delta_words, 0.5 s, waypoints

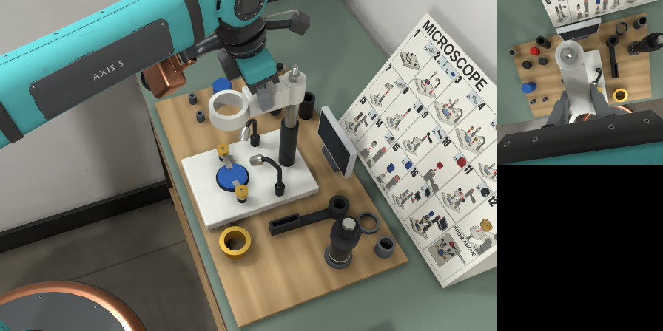R 15 606 571, 19 98 8, 38 0 -93, 36. Camera 864, -1 82 57, 100 1 0

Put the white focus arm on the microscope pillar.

R down 71 tipaway 0 close 36
